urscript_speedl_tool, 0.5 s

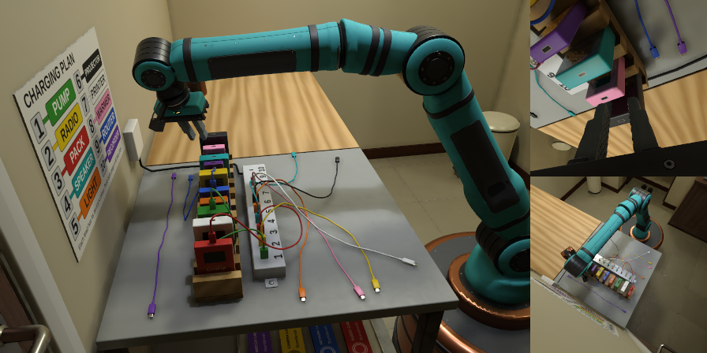R -184 438 909, 21 90 39, -96 13 23, 22. Base. Camera 1399, -2 53 85, 100 4 0

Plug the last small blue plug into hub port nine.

speedl(in_tool([0.082, 0.093, 0.111, -0.06, -0.60, 0.22]), a=5)
rq_move(204)
set_base([0.000, 0.000, 0.000])
